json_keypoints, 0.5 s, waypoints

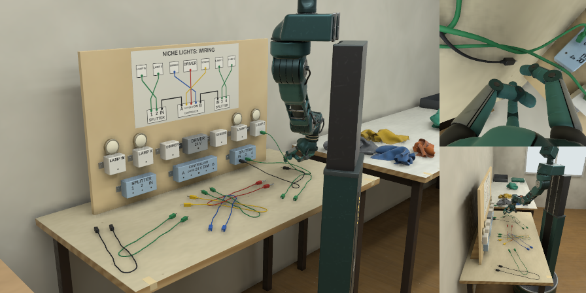R 178 -533 44, 67 -17 -72, 70 -18 70, 34, tips 0 30 107, 21 12 152, -20 12 152. Base. Camera -263 1595 735, 34 -90 -28, -94 -35 -1
{"arm": {"points": [97.5, -512.5, 130.3, 159.5, -528.2, 25.1, 197.4, -537.8, 62.9], "thumb": [0.0, 29.5, 106.9], "index": [20.5, 11.8, 152.2], "middle": [-20.2, 11.6, 152.0]}, "base": [0.0, 0.0, 0.000]}

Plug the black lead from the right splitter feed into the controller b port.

{"arm": {"points": [101.2, -506.1, 114.3, 163.2, -521.4, 9.1, 201.1, -530.7, 46.8], "index": [20.6, 11.5, 152.3], "middle": [-20.2, 11.4, 152.0]}, "base": [0.2, 0.0, 0.001]}
